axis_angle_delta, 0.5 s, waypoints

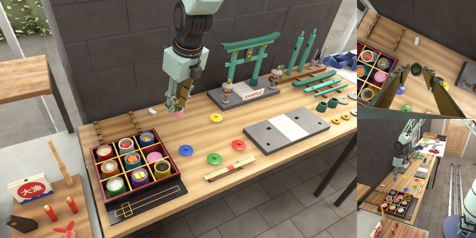R 42 -869 919, 4 -19 -98, -95 -31 2, 51. Base. Camera 349 -229 1468, -33 -68 -66, -90 43 1

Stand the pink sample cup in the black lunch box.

position: 12.1 10.4 -0.5; rotation: 0.07 -0.02 1.00 16.3; gripper: 4.3
base: 0.0 0.0 0.0
